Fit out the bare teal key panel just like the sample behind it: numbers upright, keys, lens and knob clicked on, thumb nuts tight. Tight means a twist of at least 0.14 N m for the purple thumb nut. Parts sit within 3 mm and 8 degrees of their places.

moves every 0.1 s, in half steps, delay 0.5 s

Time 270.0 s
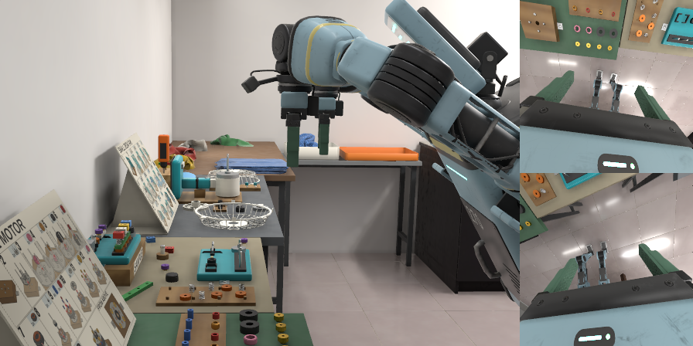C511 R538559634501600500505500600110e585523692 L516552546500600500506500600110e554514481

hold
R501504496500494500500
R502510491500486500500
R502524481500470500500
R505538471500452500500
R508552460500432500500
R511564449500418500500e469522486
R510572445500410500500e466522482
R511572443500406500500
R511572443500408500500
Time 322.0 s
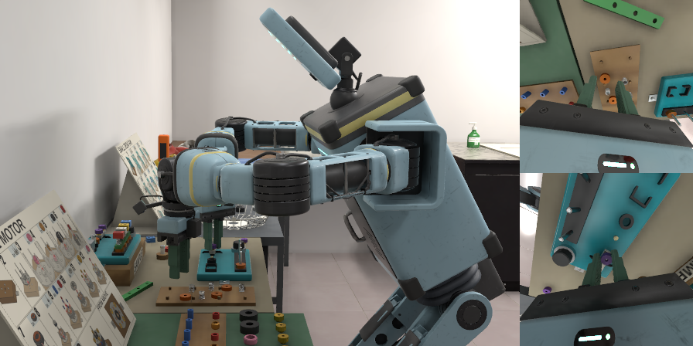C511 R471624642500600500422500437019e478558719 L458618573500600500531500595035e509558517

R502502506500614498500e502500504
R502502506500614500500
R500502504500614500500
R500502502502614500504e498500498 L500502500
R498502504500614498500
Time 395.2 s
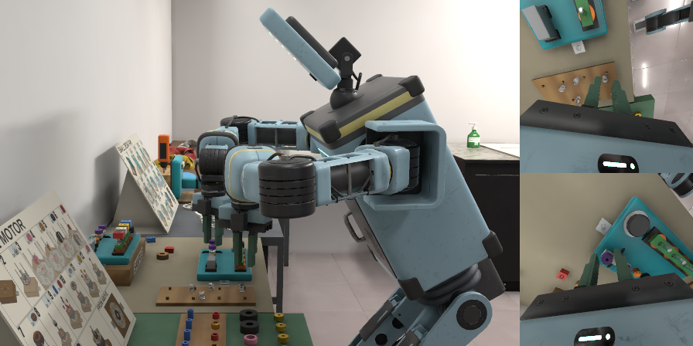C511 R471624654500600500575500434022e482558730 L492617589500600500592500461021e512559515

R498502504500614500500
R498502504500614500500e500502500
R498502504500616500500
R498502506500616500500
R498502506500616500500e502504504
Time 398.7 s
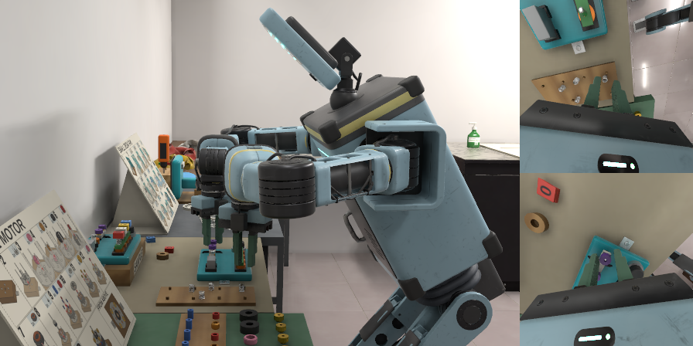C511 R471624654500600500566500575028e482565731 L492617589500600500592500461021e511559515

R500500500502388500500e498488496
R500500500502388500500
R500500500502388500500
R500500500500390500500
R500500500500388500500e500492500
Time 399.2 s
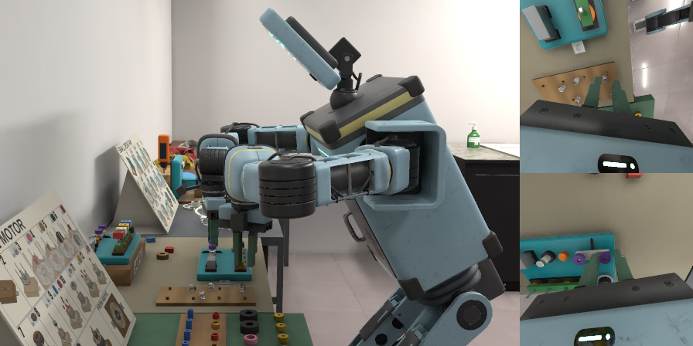C511 R471624654500600500468500595028e482563731 L492617589500600500592500461021e512559515

R500500500500388500500
R500498498502388500500
R500500500502388500500
R498500500500388500500e500492502
R500500500500388500500
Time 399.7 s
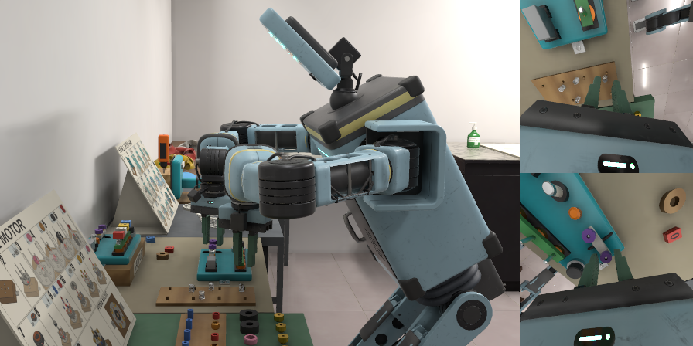C511 R471624654500600500402500521028e482562731 L492617589500600500592500461021e511559515

R500500500502390500500
R500500500500390500500e500492500
R500500500500388500500
R500500500500416500500
R500502500500462500472
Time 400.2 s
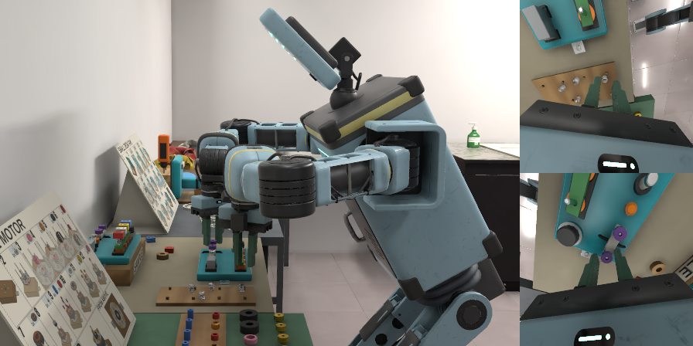C511 R470624654500600500433500426028e482560730 L492617589500600500592500461021e512559515

R500500500500520500500
R500500500500574500500
R500500500500606500500e500500502
R500500500500614500500
R498500504500614500500
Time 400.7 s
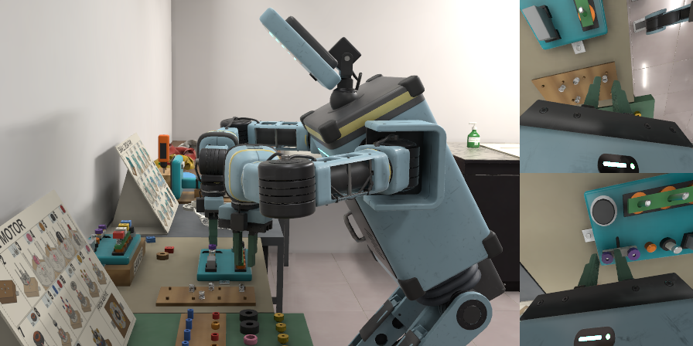C511 R471624654500600500515500401028e482559730 L492617589500600500592500461021e512559515

R498500504500614500500e500500500
R498500504500616500500
R500500504500616500500
R500500506500614500500
R500500506500614500500e500500498
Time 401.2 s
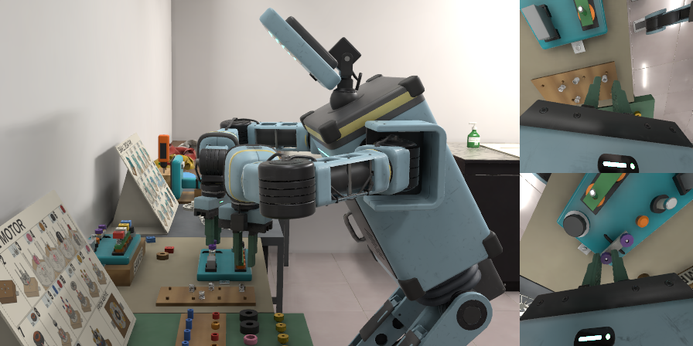C511 R471624654500600500442500419019e482560730 L492617589500600500592500461021e512559515

R500500506500614500500
R500500506500614498500
R500500506500616498500
R500500506502616498500e500504500
R500500504502604500500
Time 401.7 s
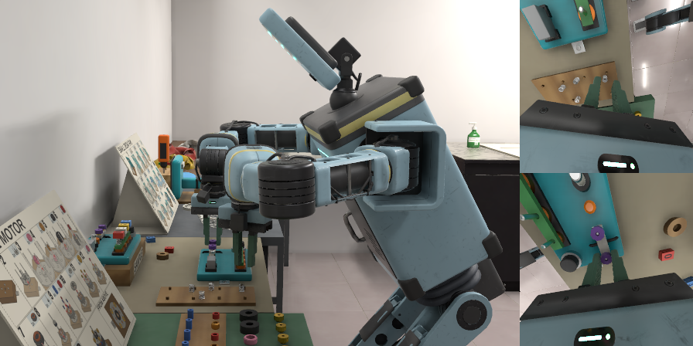C511 R471624653500600499401500511019e482562730 L492617589500600500592500461021e511559515

R500500504500586500500
R502500504500576500500
R502500504500574500500e502502504
R502500504500572500500
R502500504500572498500
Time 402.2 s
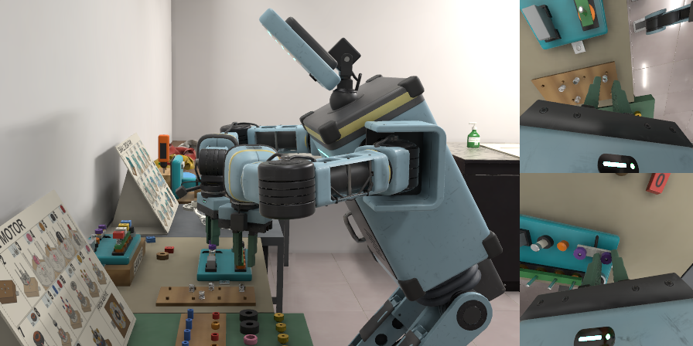C511 R470624654500600500461500592019e482563730 L492617589500600500592500461021e511559515

R502500504500572498500e500502502
R502500504500572500500
R500500504500572500500
R500500504500572500500
R500500504500572500500e502504504
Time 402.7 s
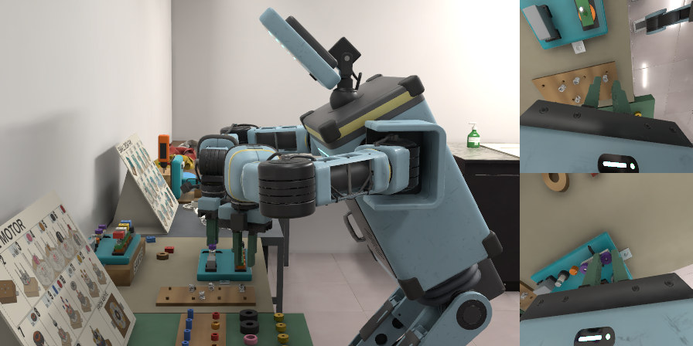C511 R470624654500600500530500596019e482564730 L492617589500600500592500461021e512559515

R500500504500572500500
R502500502500554500500
R502500500500524500500
hold
hold
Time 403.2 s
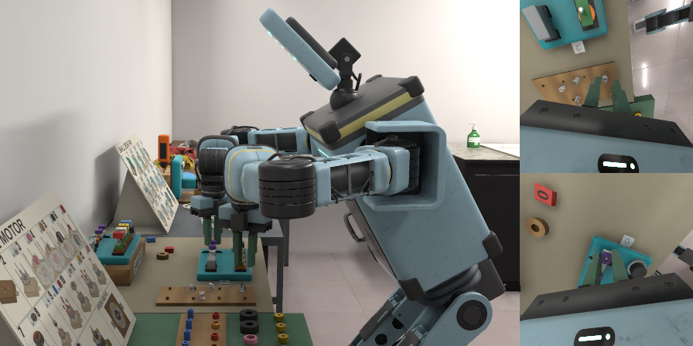C511 R470624654500600500582500557019e482566731 L492617589500600500592500461021e511559515

R502500500500500500510
R502498500500494500500
R500498500500462500500e498488498
R498498500502424500500
R500500500502406500500
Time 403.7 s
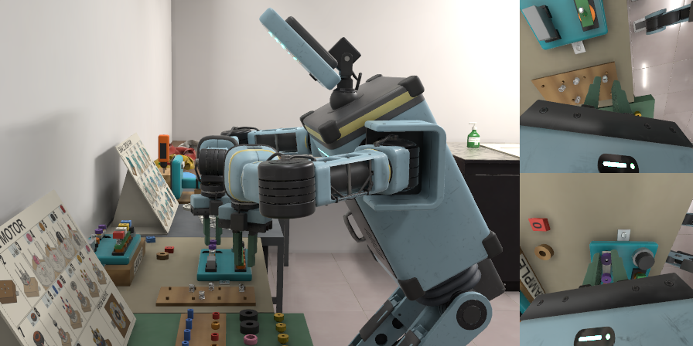C511 R470624654500600500596500529018e483567731 L492617589500600500592500461021e511559515

R500500500500404498500
R500500500500404498500
R500500500500404500500e500492502
R500500500500404500500
R500500500502410500500
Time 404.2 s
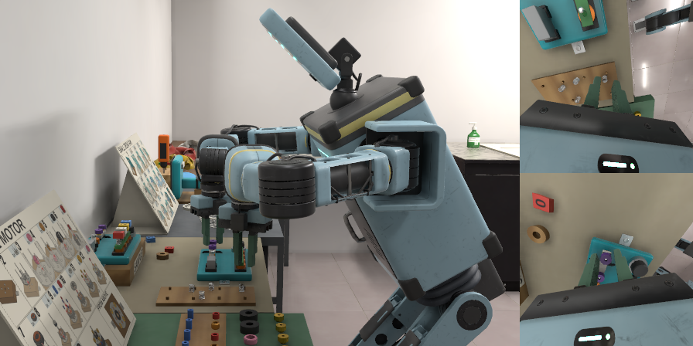C511 R471624654500600500578500562028e482565731 L492617589500600500592500461021e511559515

R500502500500444500500
R500502500500484500472
R500502502500524500500e500494500
R500502500500550500500
R498502504500564500500
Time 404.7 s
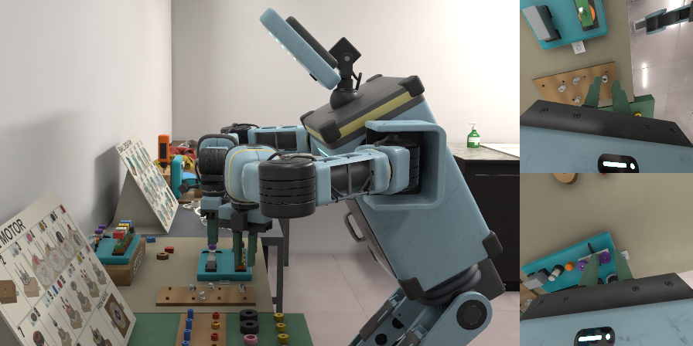C511 R471624654500600500501500600028e482564731 L492617589500600500592500461021e512559515

R498500504500564500500
R500500500500500500500
hold
hold
hold
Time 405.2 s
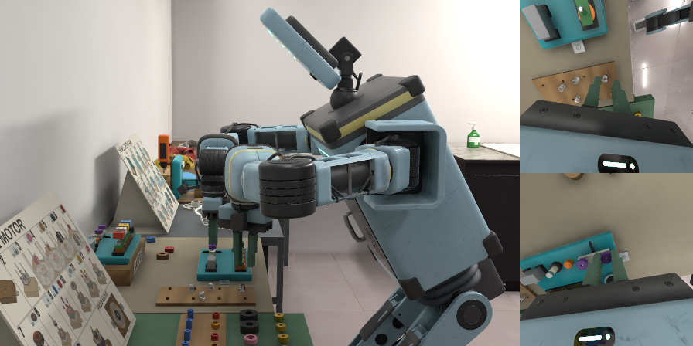C511 R471624654500600500507500600018e482563730 L492617589500600500592500461021e512559515

hold
R500500502500504500500
R500500502500516500500
R500500500500526500500
R500500500500520500500
R500500500500510500500
hold
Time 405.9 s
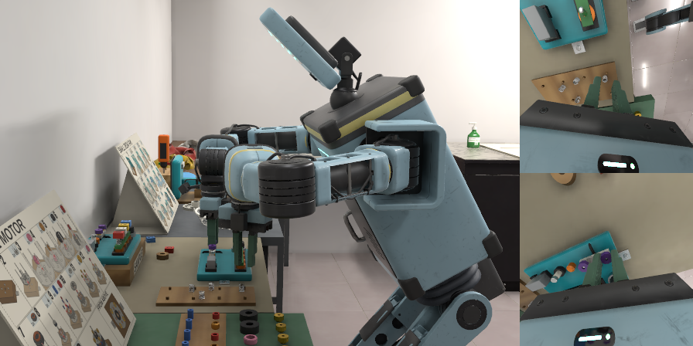C511 R471624654500600500513500599018e482565730 L492617589500600500592500461021e511559515

hold
L495506490
L493514482
L493528482
L495540486
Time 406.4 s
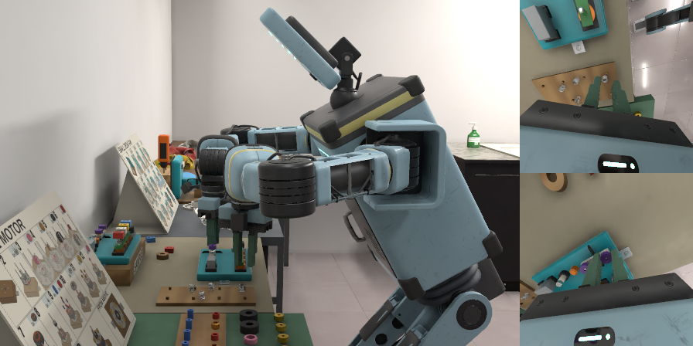C511 R471624654500600500525500597019e482565730 L492617589500600500592500461021e512559515

L498546492
L500544498
L500532500
R500500502500500500510 L500520500500500500479
R500500502500500500509
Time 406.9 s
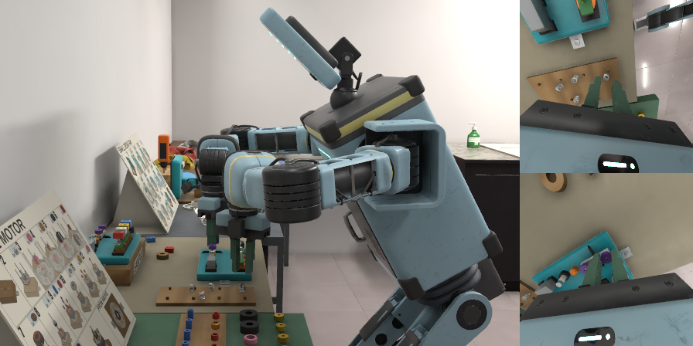C511 R471624654500600500526500597019e482565730 L491621586500600500592500461021e513560513

L500500502
hold
hold
hold
hold
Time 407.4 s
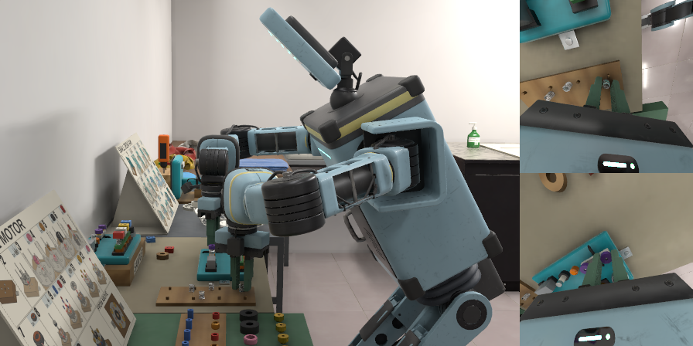C511 R471624654500600500526500597025e482565730 L491630585500600500592500461012e514565513

hold
R500488500 L500486500
R500474500500500500506e498480500 L500470502500498500500
R496468500500494500500 L499446516500492500500
R490472501500484500500 L498430536500484500500e469462528
R478484505500464500500 L496436568500472500500e447462553
R466496508500442500500 L495454590500460500500
R454502510500422500500 L495476598500458500500
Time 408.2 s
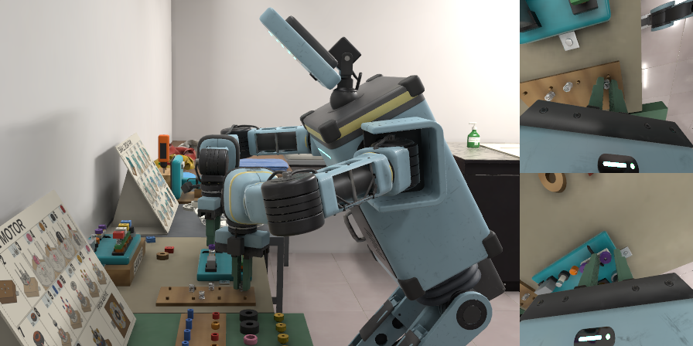C511 R471623654500600500526500597028e482565731 L491628585500600500592500461011e514565513

R447500513500410500500 L495492590500460500500
R445500513502406500500 L498504568500470500500
R445500511502404502500e495492490 L498510542502480500500
R445498511500404502500e495490490 L499508520502490500500
R445498513500404500500e495494488
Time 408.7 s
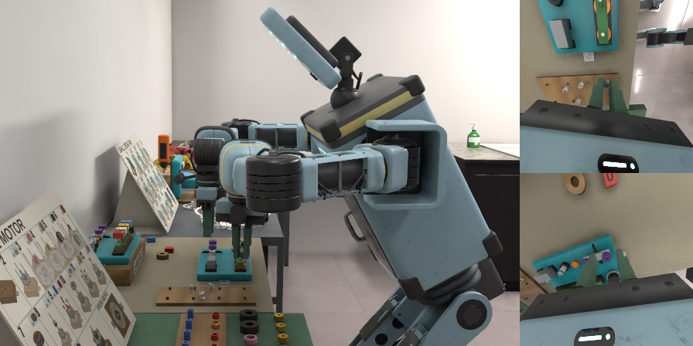C511 R466618655500600500500500600034e482561731 L490614599499600500598501481011e504557523

R449500513500410500500e495498488 L500500502
R452504511500416502500e495500488
R462506508500432502500
R474510505500454502500
R486510503500476500500
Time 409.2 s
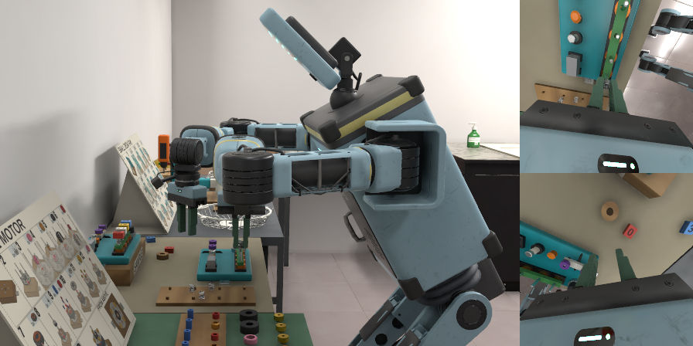C511 R452618658500600500424500565034e481560729 L489614614500600500600500505011e494559538

hold
R500500500500498500500
hold
hold
hold
